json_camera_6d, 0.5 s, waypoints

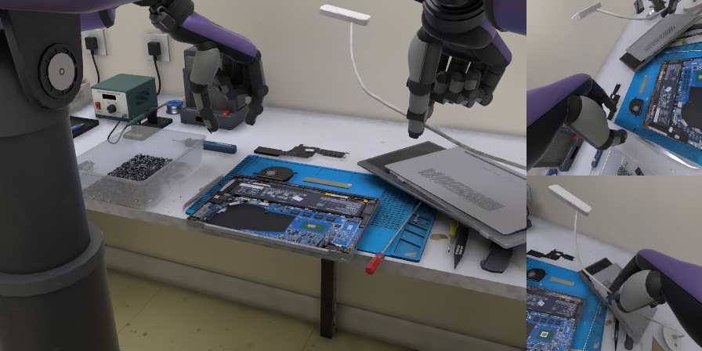R 273 -93 1024, -15 84 52, 60 -34 73, 0, tips 26 71 217, 32 93 219, 9 76 118, -17 71 105, -37 71 95. L -68 -124 1269, 3 90 44, -91 21 -37, 36, tips 26 -38 217, 26 -125 219, 11 -76 130, -17 -70 115, -37 -68 104. Camera 577, -3 -90 -44
{"right": {"position": [0.273, -0.093, 1.024], "rotation": [-0.788, -0.423, 0.447, 0.596, -0.344, 0.725], "gripper": 0.000, "thumb": [0.026, 0.071, 0.217], "index": [0.032, 0.093, 0.219], "middle": [0.009, 0.076, 0.118], "ring": [-0.017, 0.071, 0.105], "little": [-0.037, 0.071, 0.095]}, "left": {"position": [-0.068, -0.124, 1.269], "rotation": [0.424, 0.386, -0.819, -0.905, 0.212, -0.369], "gripper": 0.036, "thumb": [0.026, -0.038, 0.217], "index": [0.026, -0.125, 0.219], "middle": [0.011, -0.076, 0.130], "ring": [-0.017, -0.070, 0.115], "little": [-0.037, -0.068, 0.104]}}

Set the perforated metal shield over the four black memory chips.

{"right": {"position": [0.282, -0.120, 1.007], "rotation": [-0.772, -0.491, 0.404, 0.594, -0.330, 0.734], "gripper": 0.000, "thumb": [0.027, 0.080, 0.215], "index": [0.031, 0.083, 0.216], "middle": [0.010, 0.079, 0.110], "ring": [-0.017, 0.074, 0.099], "little": [-0.037, 0.072, 0.090]}, "left": {"position": [-0.068, -0.125, 1.269], "rotation": [0.424, 0.387, -0.819, -0.905, 0.212, -0.369], "gripper": 0.036, "thumb": [0.026, -0.038, 0.217], "index": [0.027, -0.125, 0.219], "middle": [0.011, -0.076, 0.130], "ring": [-0.017, -0.071, 0.116], "little": [-0.037, -0.068, 0.104]}}
